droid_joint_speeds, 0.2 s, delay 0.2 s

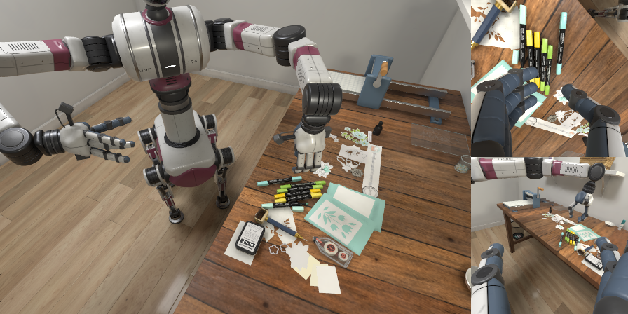R joints 145 60 38 101 19 -61 -31, 564 -172 288, -2 99 -12, 98 5 18, 126, tips 0 -76 145, 23 102 129, 0 74 147, -23 102 129. L joints 119 25 77 47 -76 -99 9, 720 277 165, -16 4 -99, -96 22 16, 34, tips 0 27 145, 23 -25 147, 0 -25 147, -23 -25 147. Torso joints 116. Camera 1162 -71 714, -67 22 -71, 34 94 -3

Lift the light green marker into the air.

[0.20, 0.11, 0.03, 0.12, -0.10, 0.06, 0.09, 0.00, 0.000, 0.000, 0.000, 0.000, 0.000, 0.000, 0.000, 0.000, 0.000, 0.000, 0.000, 0.000, 0.56, 0.01, -0.92, 0.26, 0.75, 0.37, 0.01, 0.73, 0.000, 0.000, 0.000, 0.000, 0.000, 0.000, 0.000, 0.000, 0.000, 0.000, 0.000, 0.000, -0.067]
